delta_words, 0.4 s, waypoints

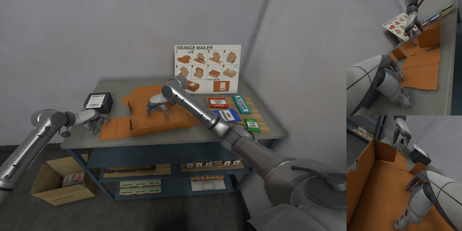R -91 553 583, -2 100 2, -98 -2 20, 61, tips 10 -5 133, 14 97 135, 7 47 79, -11 44 70. L -367 557 501, 17 97 20, -62 26 -74, 17, tips 16 -27 123, 18 -74 124, 7 -47 80, -11 -44 71. Base. Head -19 44. Camera 1409, 0 69 73, 100 0 0

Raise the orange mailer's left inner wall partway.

R down 21 near 2 tipnear 1 ccw 1 tipright 1 close 15t501507501i502504501m500500500r500500500 L right 13 down 6 away 6 tipaway 0 close 1t501500500i500500500m500500500r500500500 B500500500 E501500
